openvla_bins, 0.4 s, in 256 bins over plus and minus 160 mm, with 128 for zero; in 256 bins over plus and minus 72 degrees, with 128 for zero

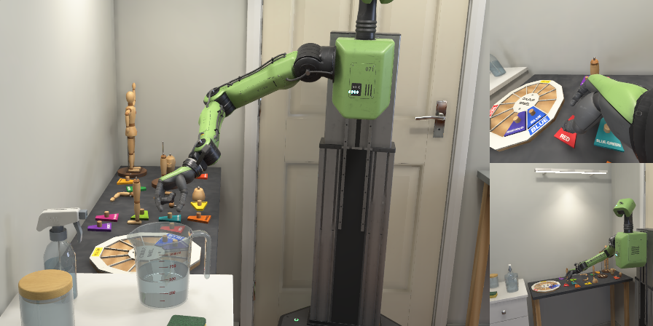R -216 128 1739, 2 88 -48, -100 -2 -7, 21, tips 15 21 124, 15 72 125, 7 43 74, -10 40 66. Base. Camera 651, 2 -96 -26

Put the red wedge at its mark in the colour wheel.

129 135 138 129 127 125 57 128 128 128 128 128 128 128 128 128 128 128 128 128 128 128
